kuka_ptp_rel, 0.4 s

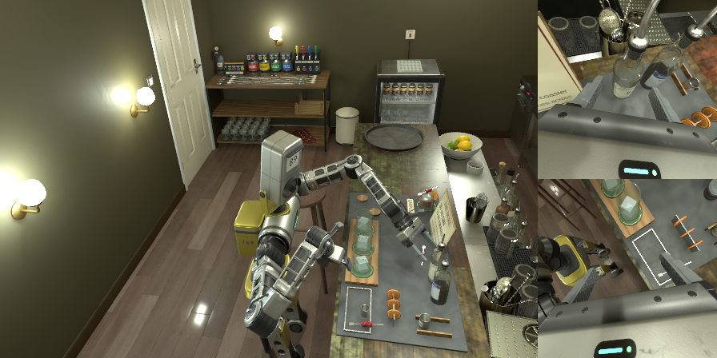R joints 132 83 -84 127 133 -93 -11, 276 -232 222, 18 46 -87, 93 -36 0, 110. L joints 109 16 -105 83 71 -43 52, 612 -46 133, 68 -40 -62, -51 -86 0, 80. Torso joints 480. Base. Camera 361 -1300 1249, -22 82 -54, 98 20 -8

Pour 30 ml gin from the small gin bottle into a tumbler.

R: PTP_REL {A1 0.11, A2 -0.06, A3 0.08, A4 0.01, A5 0.10, A6 -0.06, A7 0.13}
L: PTP_REL {A1 -4.21, A2 -5.93, A3 -1.45, A4 -10.91, A5 1.67, A6 4.02, A7 -4.56}
